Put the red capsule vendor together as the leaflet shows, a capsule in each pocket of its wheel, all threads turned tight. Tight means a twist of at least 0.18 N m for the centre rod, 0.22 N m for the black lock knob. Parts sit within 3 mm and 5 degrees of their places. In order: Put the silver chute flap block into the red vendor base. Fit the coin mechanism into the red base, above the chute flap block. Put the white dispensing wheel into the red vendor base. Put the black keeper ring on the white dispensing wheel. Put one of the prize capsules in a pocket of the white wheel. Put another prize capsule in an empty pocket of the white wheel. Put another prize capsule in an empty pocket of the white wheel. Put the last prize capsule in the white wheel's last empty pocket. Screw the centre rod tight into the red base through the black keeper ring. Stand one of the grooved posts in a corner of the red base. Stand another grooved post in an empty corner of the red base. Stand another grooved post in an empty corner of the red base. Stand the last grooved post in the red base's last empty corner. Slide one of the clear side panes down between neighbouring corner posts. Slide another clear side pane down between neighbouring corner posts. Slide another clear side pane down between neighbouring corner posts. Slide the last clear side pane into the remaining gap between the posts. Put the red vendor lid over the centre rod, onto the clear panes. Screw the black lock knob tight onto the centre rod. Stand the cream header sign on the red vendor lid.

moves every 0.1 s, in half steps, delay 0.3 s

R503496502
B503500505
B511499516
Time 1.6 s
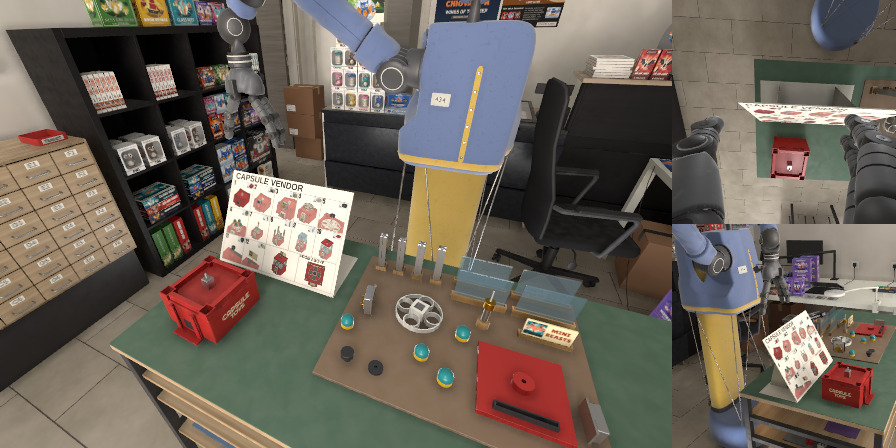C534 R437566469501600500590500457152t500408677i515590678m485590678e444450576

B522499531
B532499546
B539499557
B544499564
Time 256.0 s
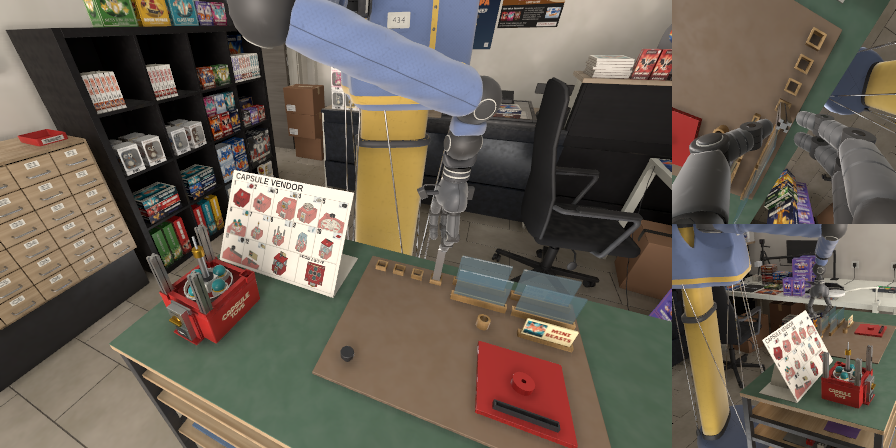C534 R567622419500600502502498600029t500474677i515525678m485525678e470492407

R502498501
hold
hold
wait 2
R501514503
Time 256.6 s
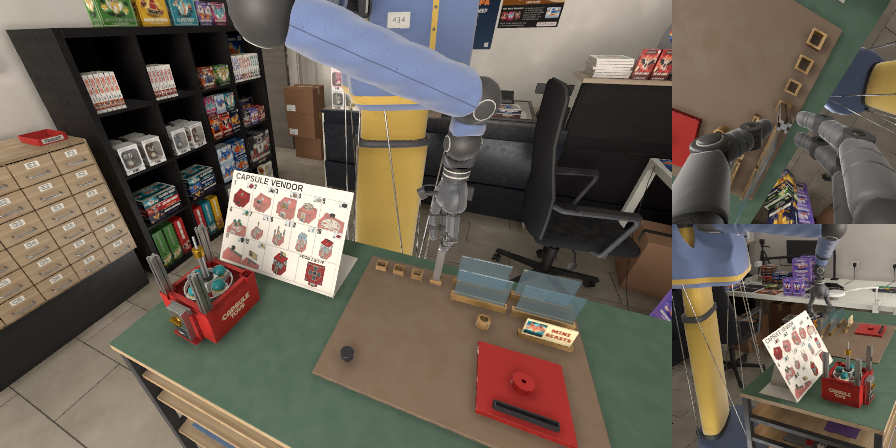C534 R567622418500600502502498600029t500474677i515525678m485525678e469492407

R501532503
R503540502
R503538502498500499500
R502532504
R501522503e503514502
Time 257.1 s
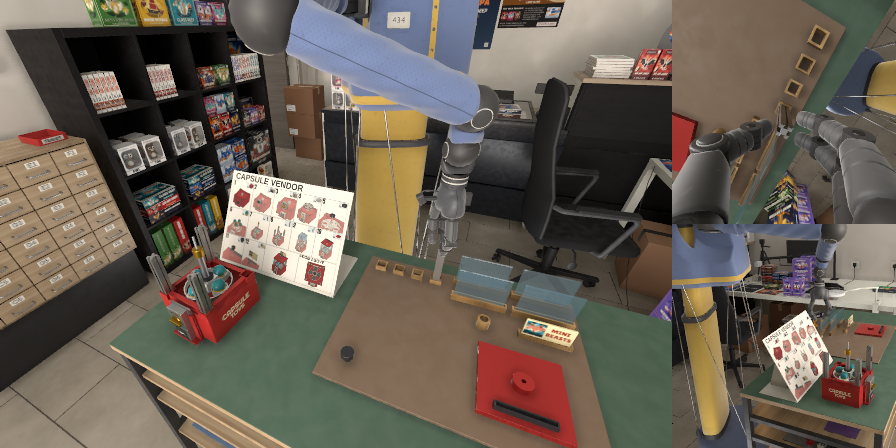C534 R567627418500600502502498600029t500474677i515525678m485525678e470494408

R502514504
Rt500505500i500495500m500496500
R501502503t500511500i500488500m500489500
Rt500508498i500494499m500495499
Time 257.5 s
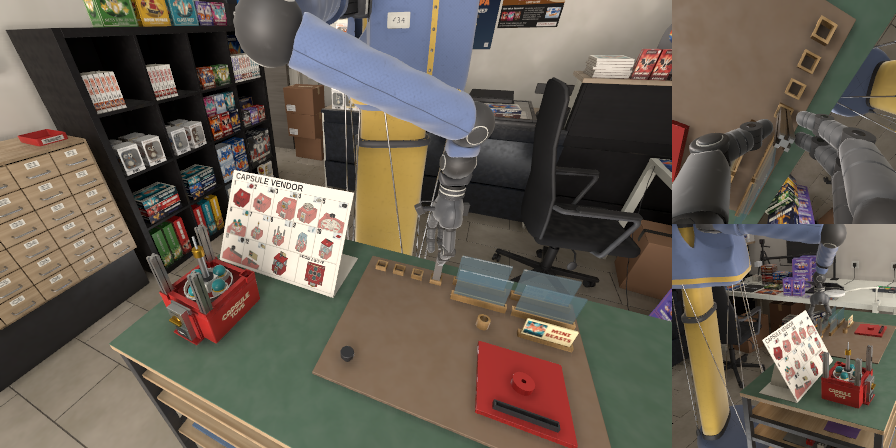C534 R567633418500600501502499600029t500474677i515525678m485525678e471499408

Rt500503500i500497500m500498500
Rt500504499i500497499m500498499
Rt500513496i500489497m500489497
Rt500523489i500481492m500481493
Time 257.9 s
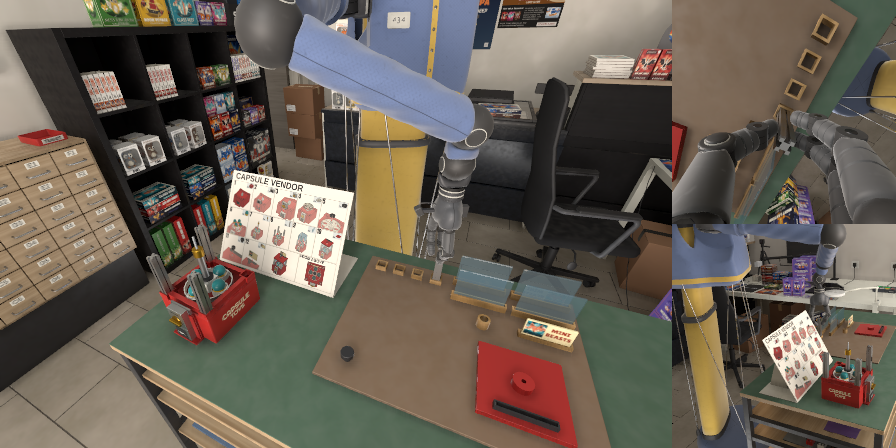C534 R567634419500600501502499600014t500482676i515517678m485519678e471500408

Rt500526486i500480491m500477491
R502494501t500520490i500490495m500478491
R502480501t500516493i500498500m500480493
R502466501t500514494i500501501m500481493
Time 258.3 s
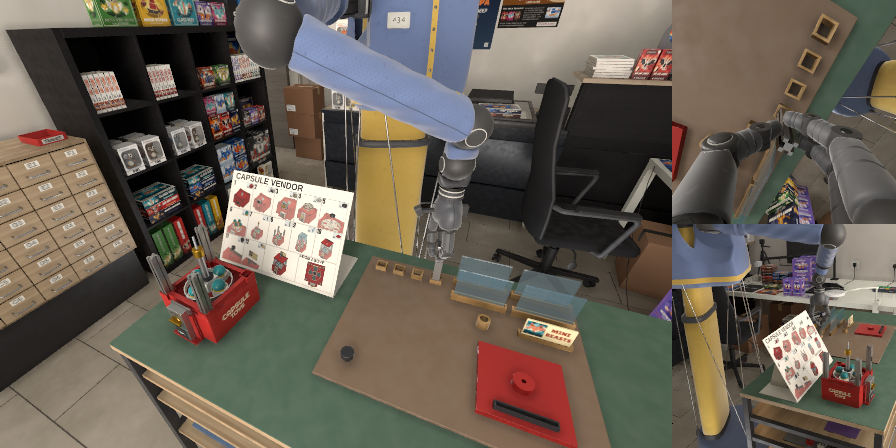C534 R567634419500600501502499600003t500487675i515504673m485520678e471500408

R497450501t500513494i500502501m500482494
R492438502t500510495i500503501m500483494
R479424498t500508497i500503502m500485495
R463416497t500507497i500503502e455436506
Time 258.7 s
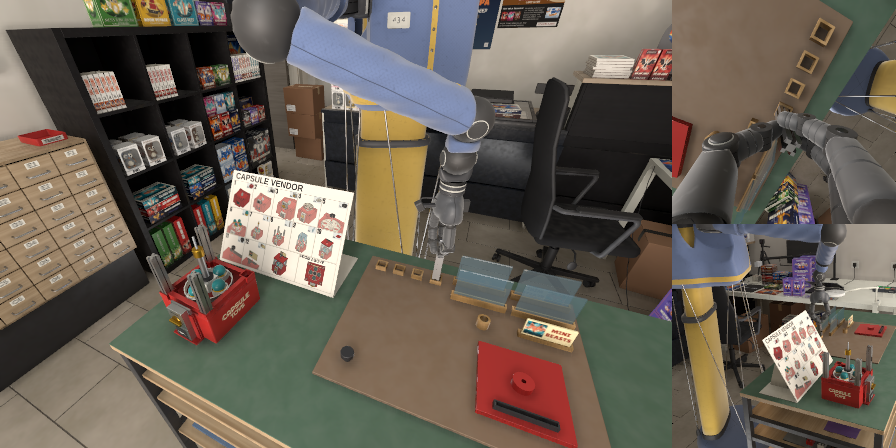C534 R566629419501600501502499600000t500488675i515501672m485521678e470498408

R444414494502502501500t500507497i500503502m500486495e433430513
R425422490t500506497e415438522
R406438490502502501500t500506498i500502501m500487496
R392452488t500505498i500502501m500486495
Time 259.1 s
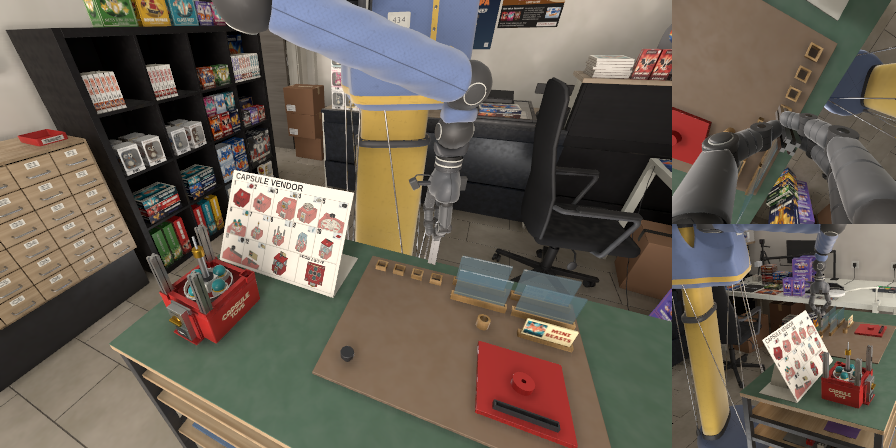C534 R560613418501600501502499600003t500487675i515504674m485521679e463486409

R384470487502502501500
R380480485499504502500i500502500e386476558
R382490486m500488496e390484563
R382494486502502501500i500501500e397492568
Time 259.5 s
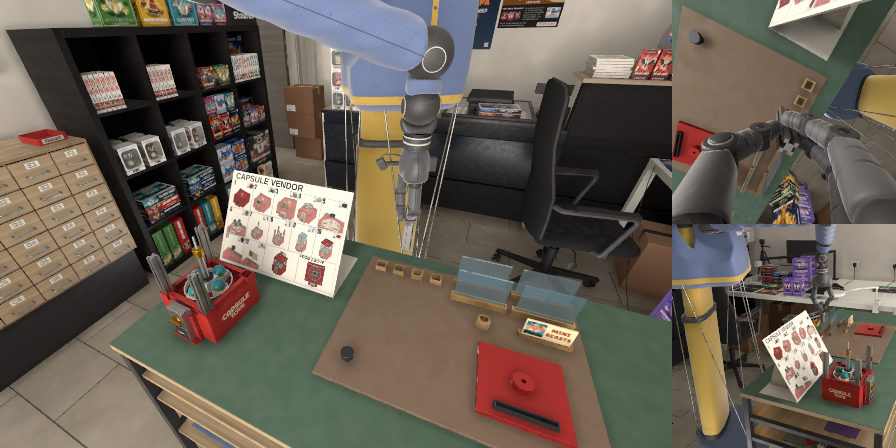C534 R538601415501600501504499600005t500486676i515506675m485520678e441475416

R379498486502502501500e397498575
R379496483t500508497i500499500m500487495e402492578
R377498485499502502500
R377496485499504502500i500498500m500486495
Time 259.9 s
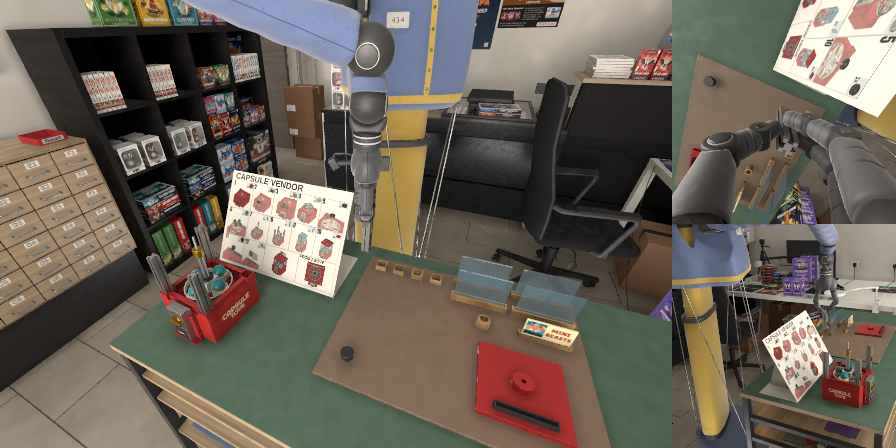C534 R511599412501600501506499600006t500486676i515508675m485519678e417471430

R379498486
R380496485499502502500e431500581
R380498485e438494579
R381502487501502503500t500507498i500501500m500488496e446502572
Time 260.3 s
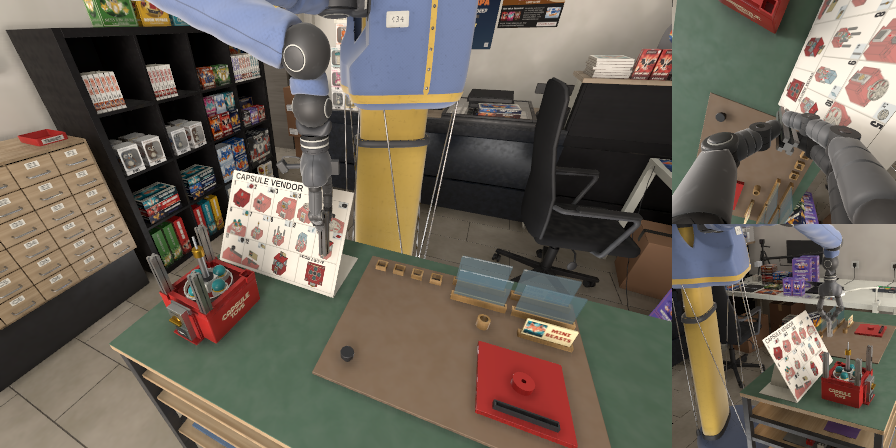C534 R483599408501600501507499600005t500486676i515507675m485519678e396470449

R385504485t500506498e451504569
R392510488499502502500i500502500m500489496e461512561
R409514489t500506498e469508549
R428520493t500505498i500502501
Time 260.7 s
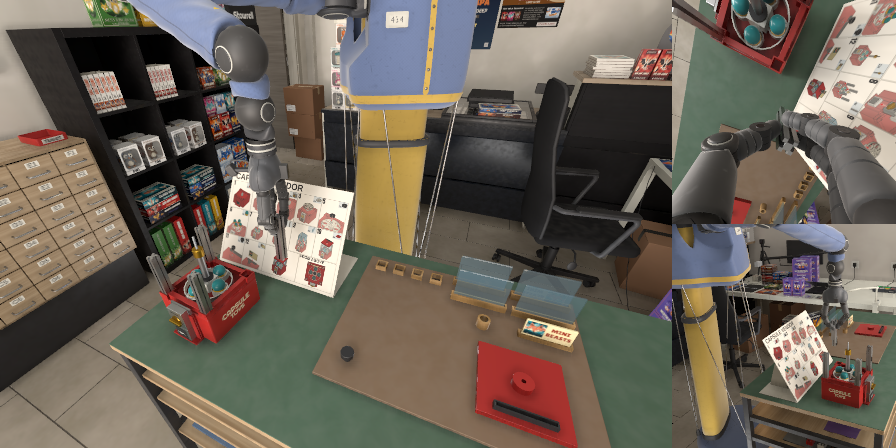C534 R456600405501600501509499600005t500486676i515506675m485519678e382470466

R453520495
R474522499
R490516501499502502500
R501508503
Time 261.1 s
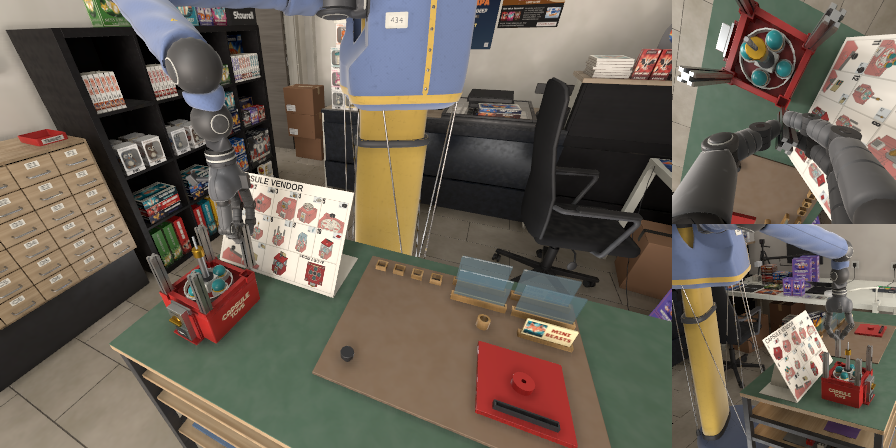C534 R437604402501600501509499600006t500485676i515508676m485519678e376472477

R503502502
R503500502
hold
hold
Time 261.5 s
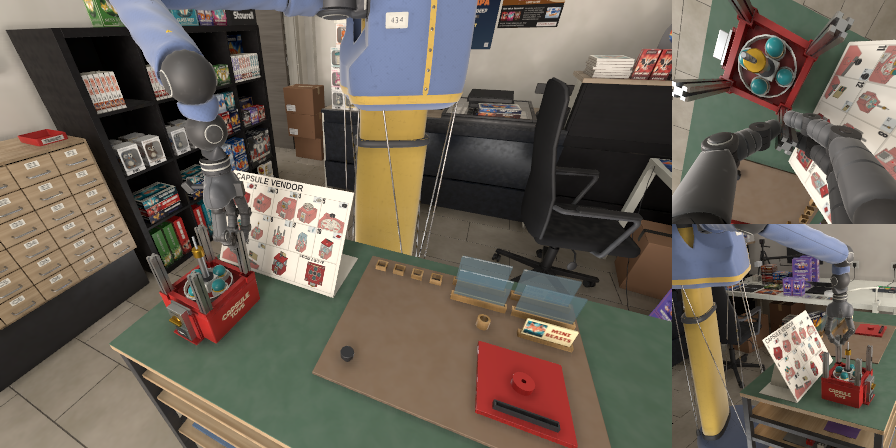C534 R435608402500600501510499599007t500485676i515509676m485519678e375474478

hold
hold
hold
R503494502
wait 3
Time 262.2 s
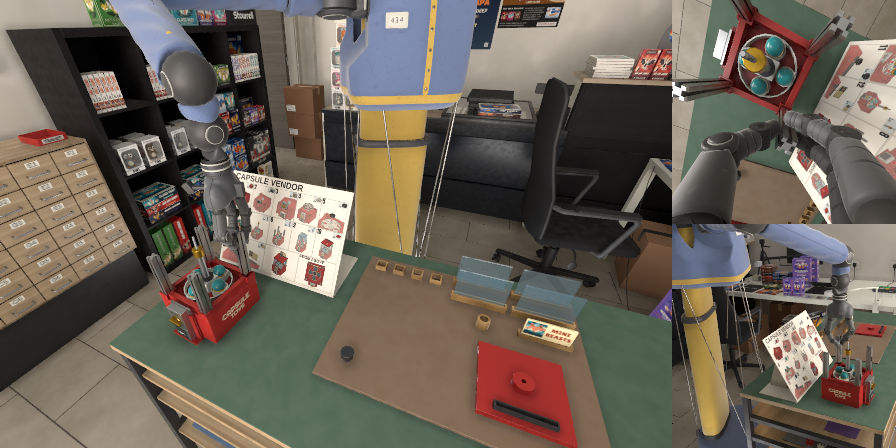C534 R435608402500600501510499599007t500485676i515509676m485519678e375474478

hold
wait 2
R502498501503496499500
R503498499504492498500
R501500498503492499500
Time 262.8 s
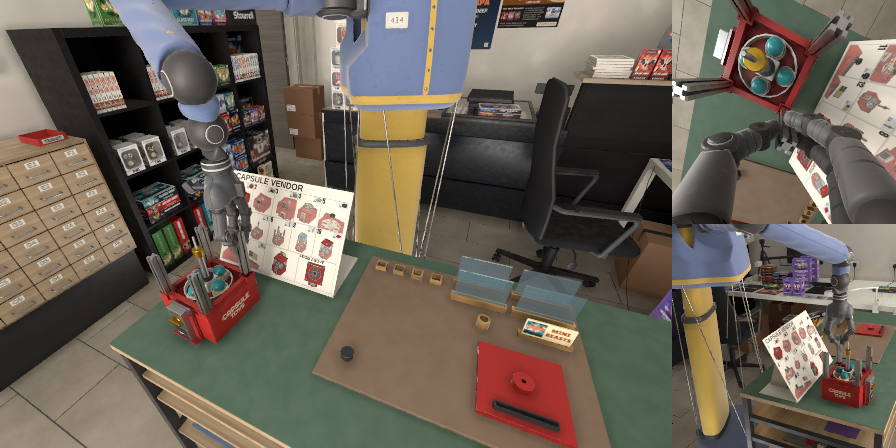C534 R435608402500600501510499599007t500485676i515509676m485519678e375474478

R500502500
R502506501
R503506502500500500500
R503506502
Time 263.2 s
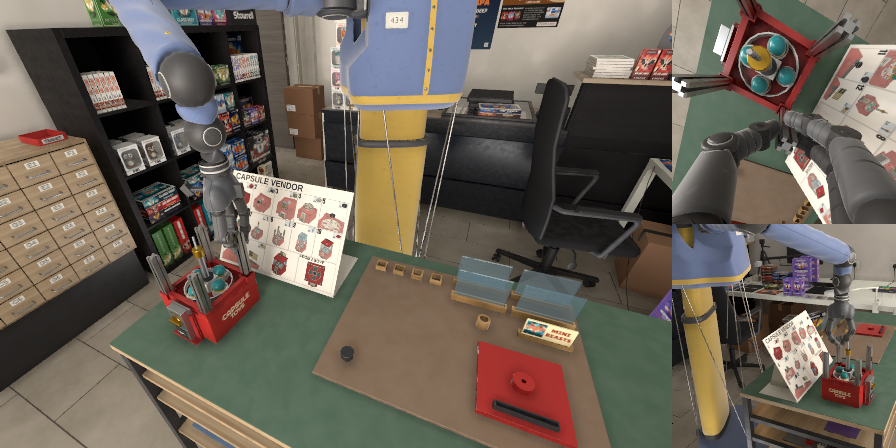C534 R435609401501600503505497600007t500485676i515509676m485519678e376474477

R503508502
R503508502
R502506501
R502506501
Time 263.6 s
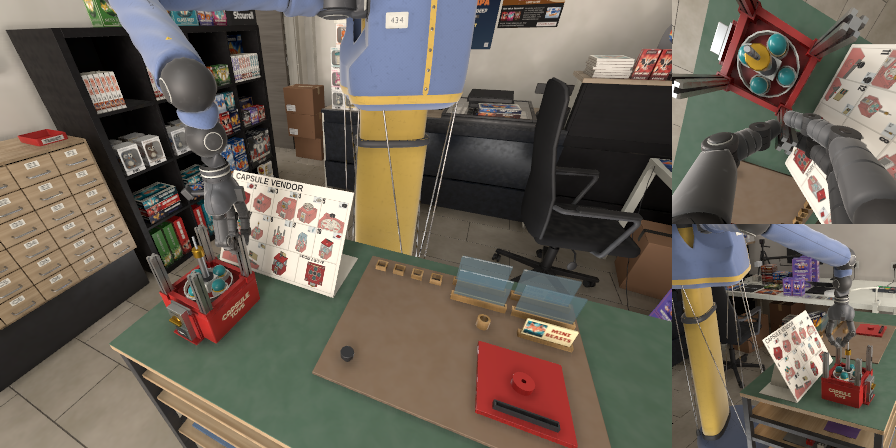C534 R435611401501600503505497600007t500485676i515509676m485519678e376475476

R502508504
R502506504
hold
hold
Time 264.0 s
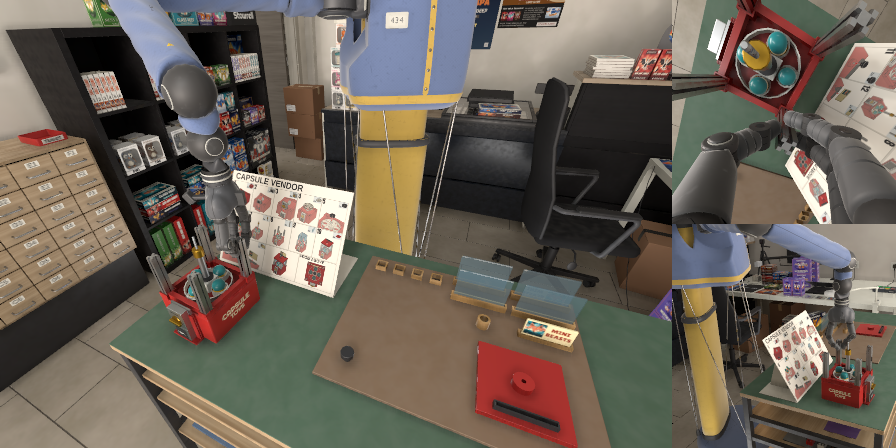C534 R435613401501600503505497600007t500485676i515509676m485519678e377476475

Rt500505498m500490497
Rt500502499m500496499
Rt500499500m500501500
Rt500498500i500502500m500502500
Rt500497500i500504500m500503500
Rt500496500i500505500m500504500
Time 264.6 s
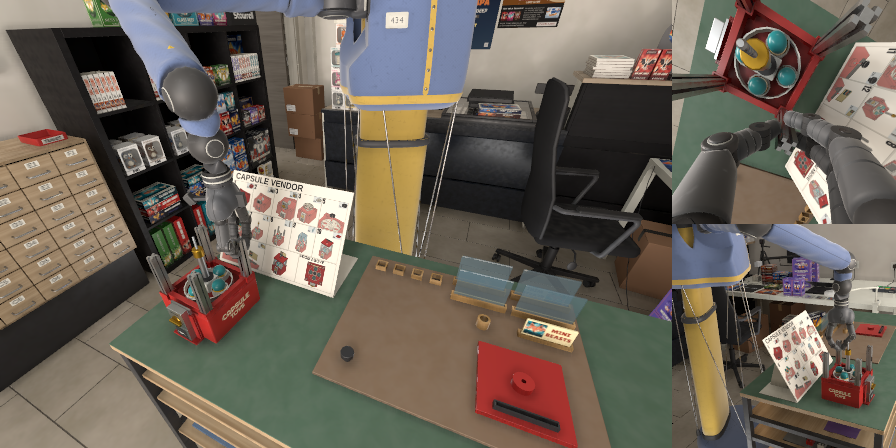C534 R435614401501600503505497600007t500485676i515509676m485519678e377476475

R503498502t500491500i500512501m500508500
Ri500511502m500505500
Ri500510502m500501500
Rm500498500
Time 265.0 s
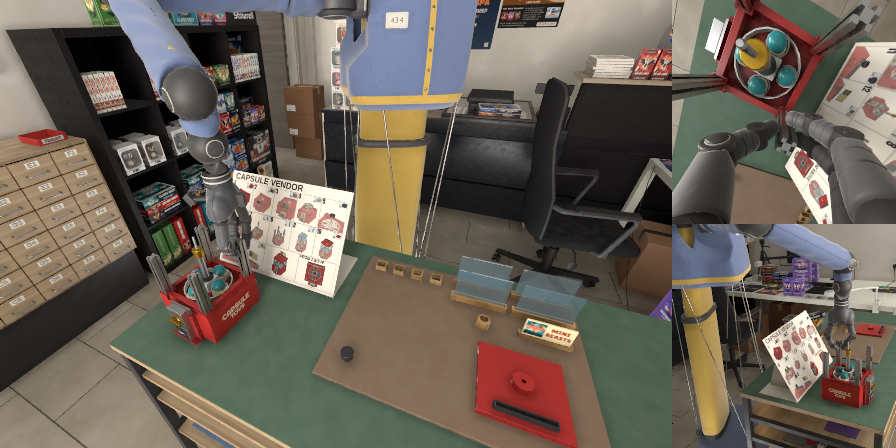C534 R435614401501600503505497600013t500481677i515512676m485522678e377476475

hold
R502486501
R502474501
R502466504
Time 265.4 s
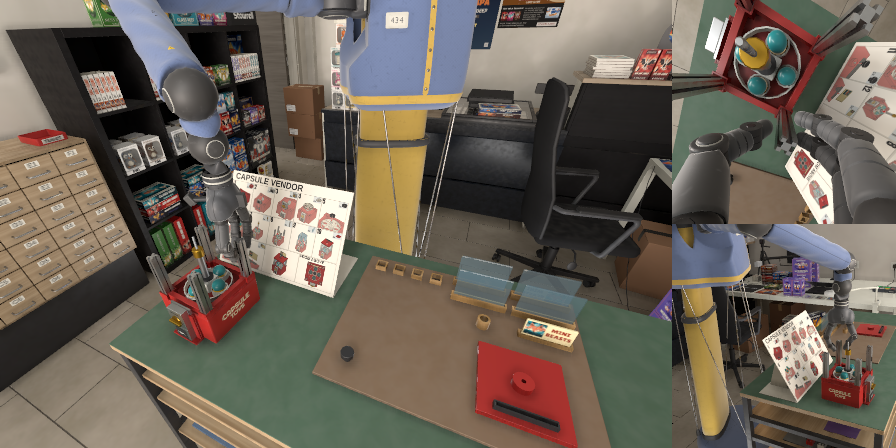C534 R435614401501600503505497600029t500474677i515523678m485526678e377476475

R504462505
R511460502e499480502
R520460499t500503500i500497500m500497500
R540466498t500504499i500497499m500497499
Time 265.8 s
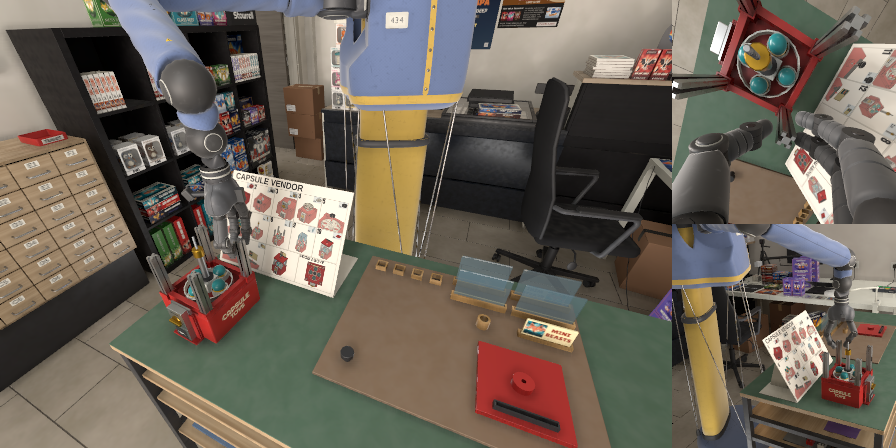C534 R435610401501600503505497600029t500474677i515524678m485525678e376475476

R563472499t500502500i500498500m500498500
R588480499502502501500t500504499i500497499m500496499
R607492499503506499500t500500501i500500501m500499500e545498434
R619500498503506499500e553502425
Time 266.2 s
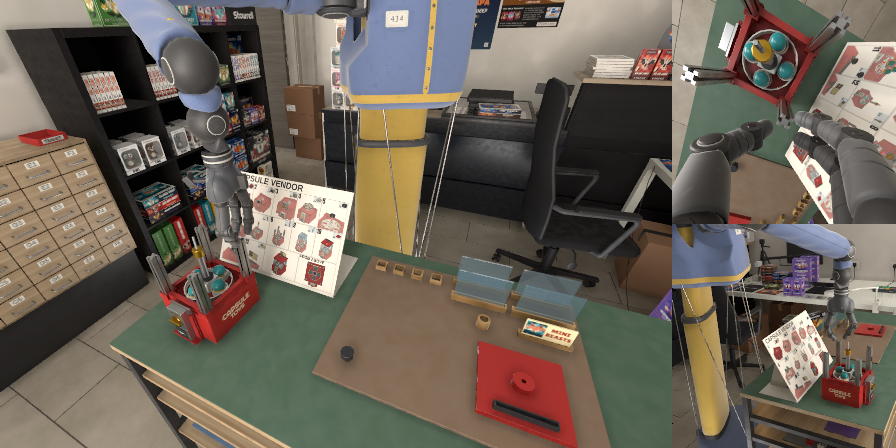C534 R439603401501600503505497600025t500476676i515522678m485523678e377471475

R622504498503506499500i500501500e561504420
R624508499503508499500
R626512498501510498500
R625514500501510498500e575520425
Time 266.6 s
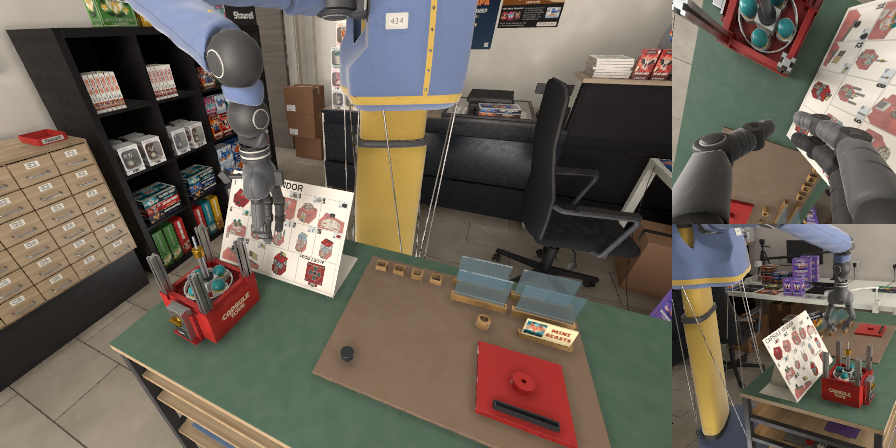C534 R461601400501600504508496600022t500477677i515522678m485521678e386470461

R625512497503510499500e580516424
R625512497504510498500e580524431
R626512498502510497500e581524437
R625514500501508498500e586524437
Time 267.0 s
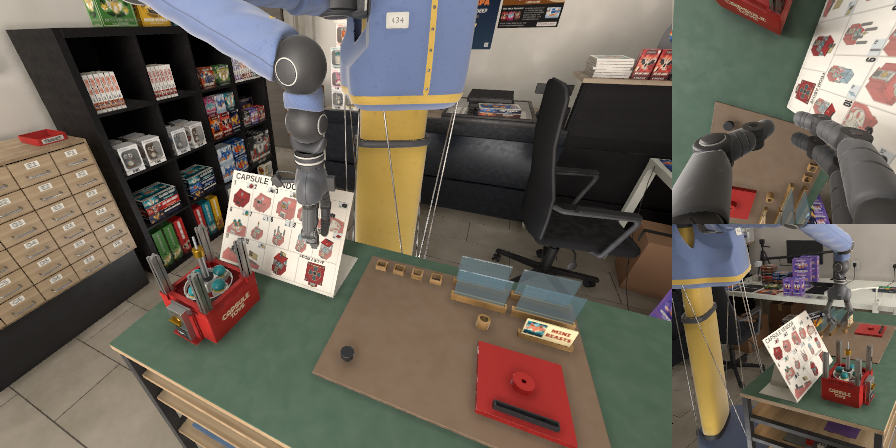C534 R488604399501600506515494599023t500476677i515522678m485521678e402473443

R626510495501508498500e593522440
R625516500503510499500e593532447
R625512497501510498500e594530453
R624514499501510498500e597528457
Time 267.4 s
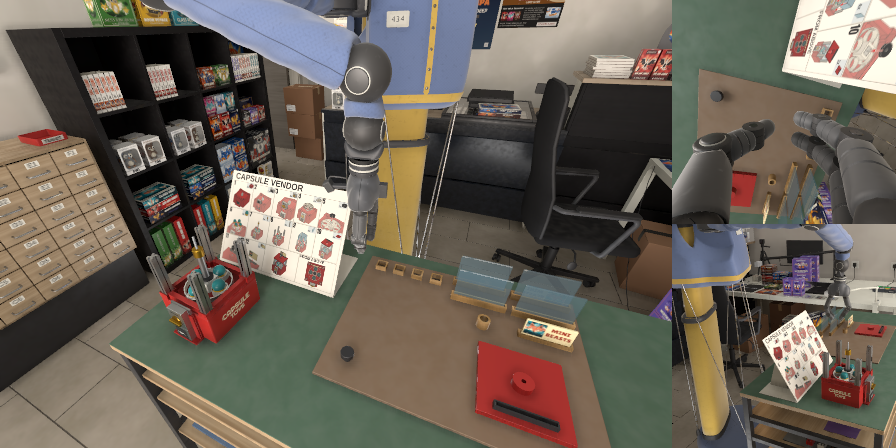C534 R515607398502600508523492597023t500476677i515522678m485521678e422476426

R625512497501510498500
R625518500501510498500
R625514497501508498500
R618522500501506498500
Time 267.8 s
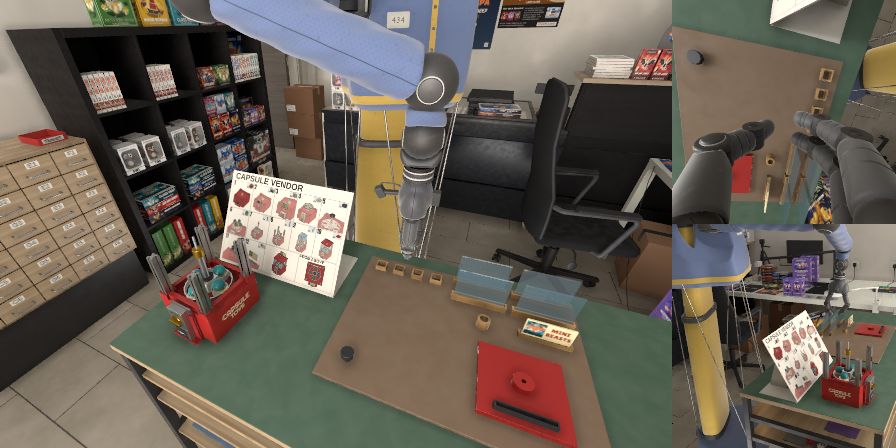C534 R543610396503599510530490595023t500476677i515522678m485521678e445482415

R614524499501506498500e599530482
R601528500e594526486
R583530498498502499500
R558530500
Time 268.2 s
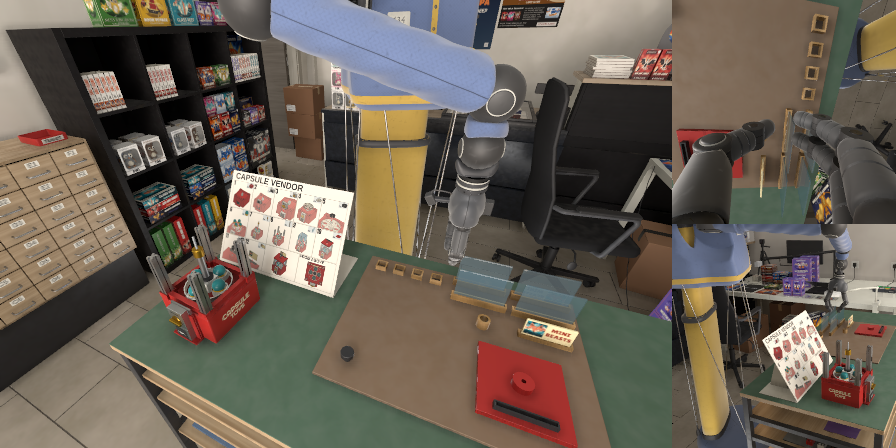C534 R570615396504599511536488593023t500476677i515522678m485521678e468490408

R533526501498502499500
R516520501
R508512503
R503506502
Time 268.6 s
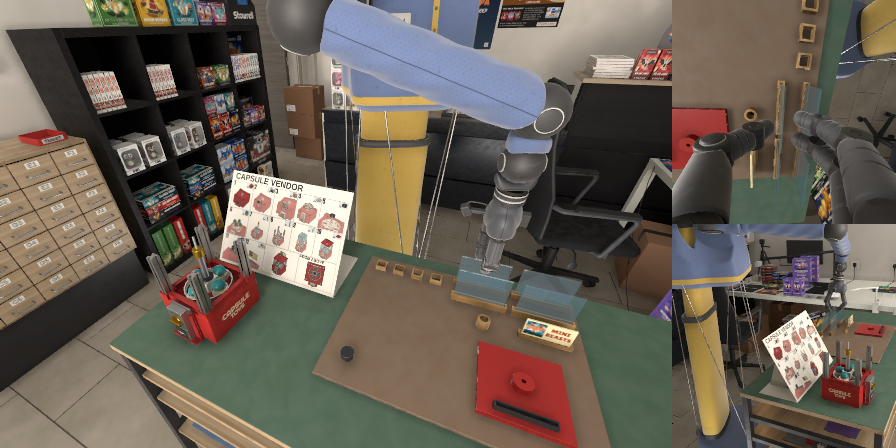C534 R588622395505599512538487592023t500476677i515522678m485521678e486495405

R502502501
R502500501
hold
hold
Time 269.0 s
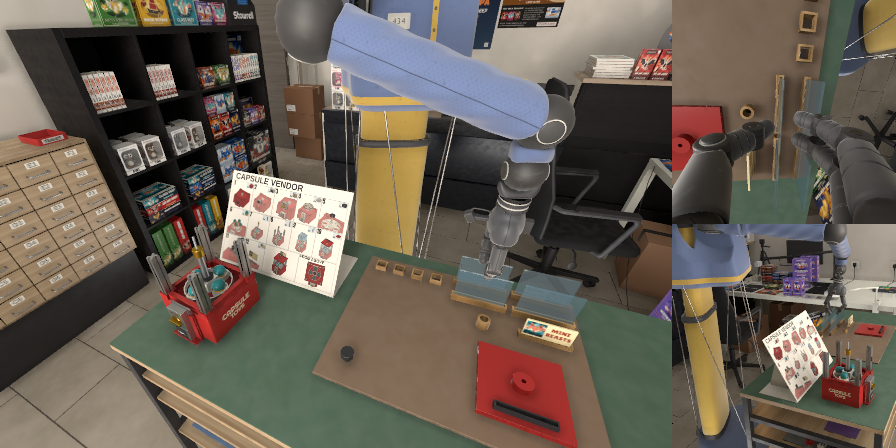C534 R590626395505599512538487592023t500476677i515522678m485521678e488498405

hold
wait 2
R501498503
hold
hold
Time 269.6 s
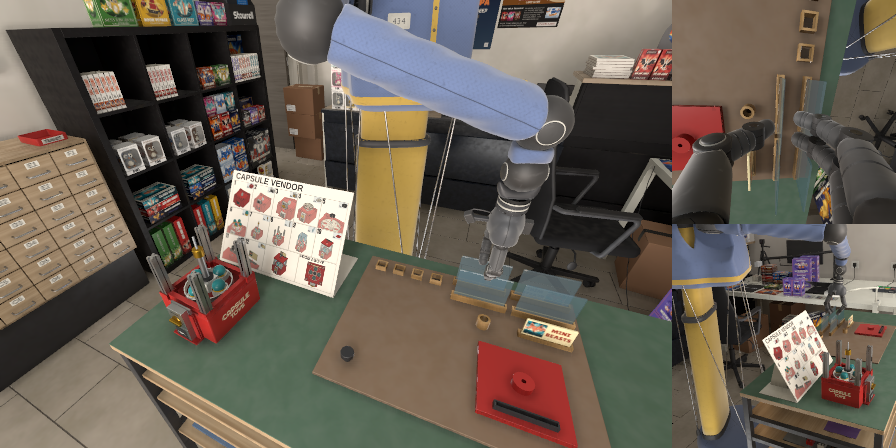C534 R590626395505599512538487592023t500476677i515522678m485521678e488498405

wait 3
R501516503
R501534503
R501538503
R502528501
R502518501
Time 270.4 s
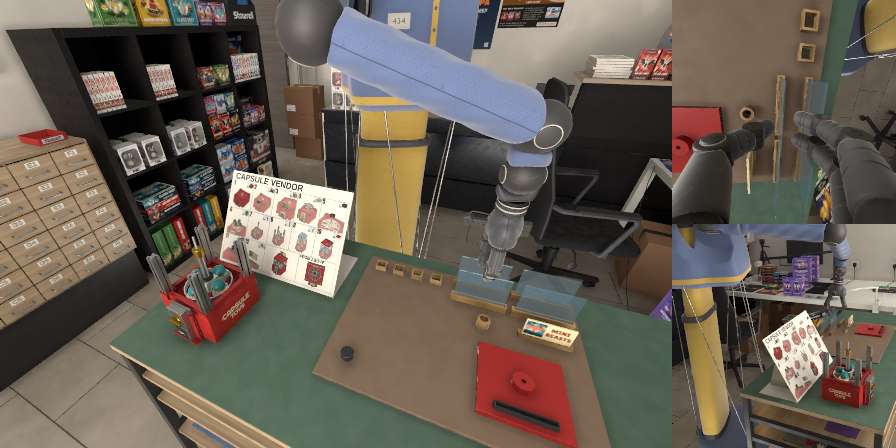C534 R590629395505599512538487592023t500476677i515522678m485521678e488499406

R503508502t500505499i500497500m500497500
Rt500506499i500496500m500496500
Rt500506499m500496500
Rt500505500i500496500m500496500
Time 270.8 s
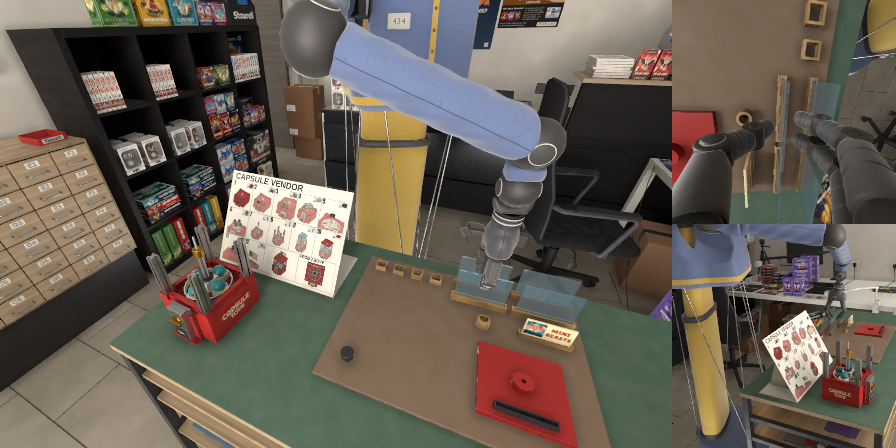C534 R590635395505599512538487591023t500477677i515522678m485521678e489504406

Rt500504500i500496500m500496500
Rt500504500i500496500m500496500
Rt500504500i500496500m500496500
Rt500504500i500496500m500496500
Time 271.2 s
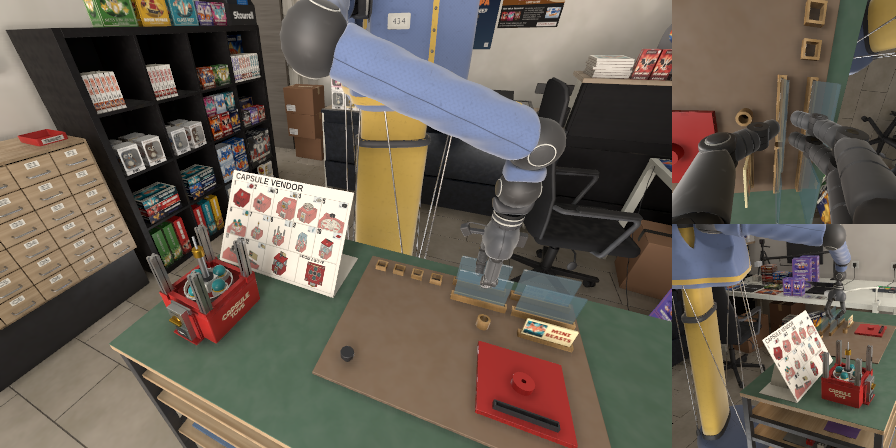C534 R590635395505599512538487592011t500484676i515517678m485517678e489504406

Rt500504500i500496500m500496500
Rt500499500i500496500m500495500
Rt500504498i500497499m500496499
Rt500516492i500489495m500488495
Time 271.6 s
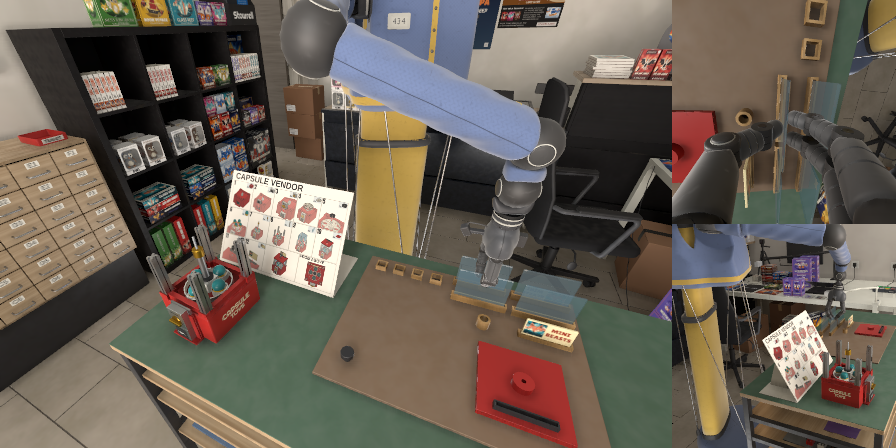C534 R590635395505599512538487592002t500488676i515513678m485513678e489504406

Rt500528485i500482491m500481490
Rt500530482i500479489m500478488
R501496503t500529483i500478489
R501482503
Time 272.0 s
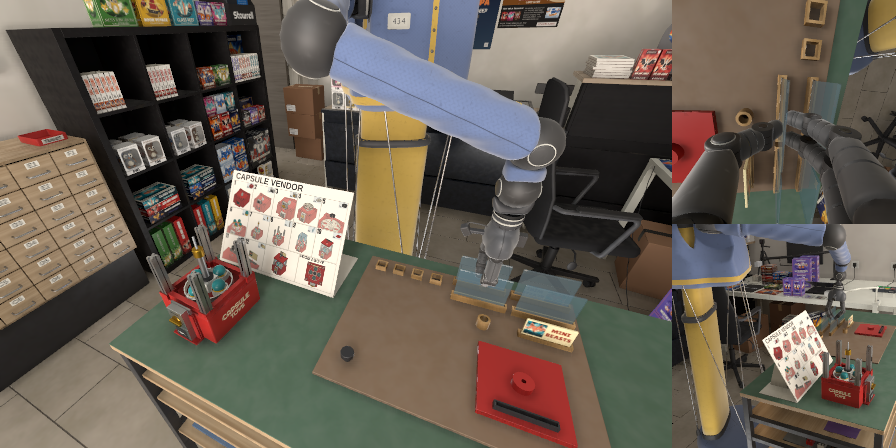C534 R590635395505599512538487592000t500489676i515510677m485510678e489504406

R500466500t500528484m500478489
R494454501
R488444504499502502500e481462497
R469430503499504502500e463452497
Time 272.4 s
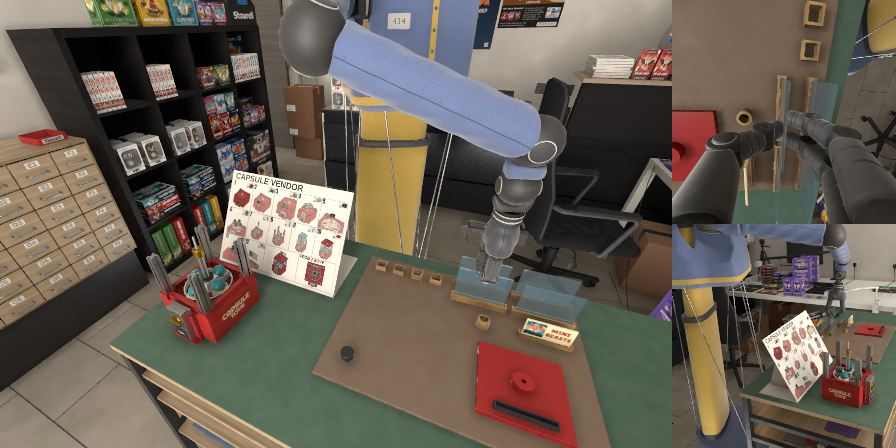C534 R590632395505599511538487592000t500490675i515510677m485510677e489503406

R449424504502506501500e438454502
R427424504503512499500e412458509
R407428505502518501500e402458514
R393438505500524500500e389464522
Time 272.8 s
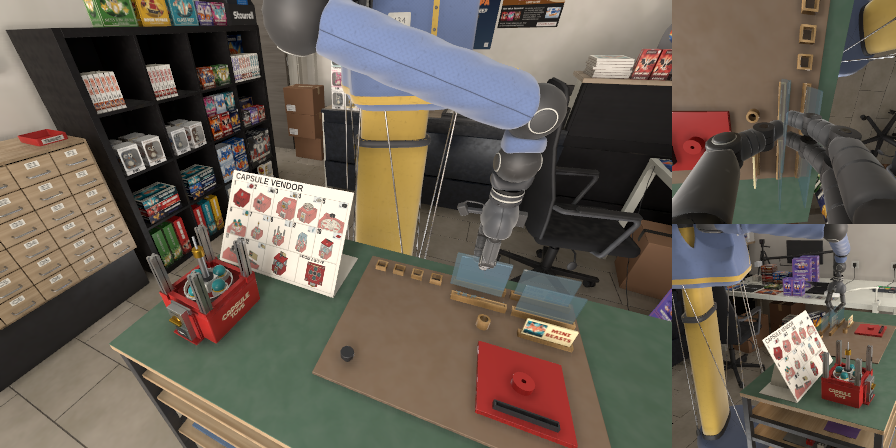C534 R584619395505599510540489591000t500490675i515510677m485510677e483495406

R387446506500528500500
R380454506502532501500
R377462507502534501500
R379462505502534501500e379482554
